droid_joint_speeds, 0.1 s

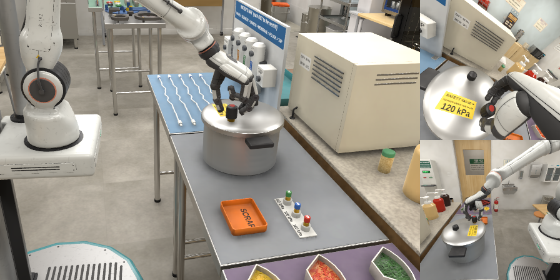R joints 0 1 121 -13 25 6, 608 10 221, 0 2 -100, 99 -11 0, 46, tips 22 33 176, 34 100 178, 9 100 178, -14 57 94, -30 56 85. Torso joints 521. Base. Camera 333 -1186 735, 15 87 -46, 99 -15 5

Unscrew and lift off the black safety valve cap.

[-0.21, 0.02, -0.03, -1.20, 0.32, 1.70, 0.66, 0.000, 0.000, 0.000, 0.000, 0.000, 0.000, 0.000, 0.000, 0.000, 0.000, 0.000, 0.000, 0.000, 0.000, 0.000, 0.000, 0.000, 0.000, 0.00]
